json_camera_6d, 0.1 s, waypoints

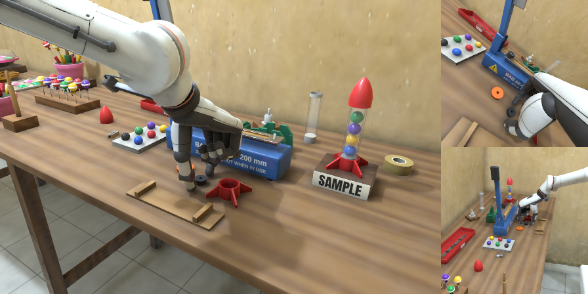R -40 58 638, 0 91 42, 53 -36 77, 26, tips 22 33 177, 21 99 178, 9 62 105, -14 57 94, -30 55 84. Base. Camera 344, 0 -91 -42
{"arm": {"position": [-0.040, 0.058, 0.638], "rotation": [-0.848, -0.228, 0.478, 0.530, -0.357, 0.769], "gripper": 0.026, "thumb": [0.022, 0.033, 0.177], "index": [0.021, 0.099, 0.178], "middle": [0.009, 0.062, 0.105], "ring": [-0.014, 0.057, 0.094], "little": [-0.030, 0.055, 0.084]}, "base": [0.000, 0.000, 0.000]}

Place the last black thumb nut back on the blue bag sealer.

{"arm": {"position": [-0.041, 0.058, 0.637], "rotation": [-0.848, -0.225, 0.479, 0.530, -0.358, 0.769], "gripper": 0.018, "thumb": [0.022, 0.038, 0.177], "index": [0.021, 0.094, 0.178], "middle": [0.009, 0.062, 0.105], "ring": [-0.014, 0.056, 0.093], "little": [-0.031, 0.057, 0.083]}, "base": [0.000, 0.000, 0.000]}
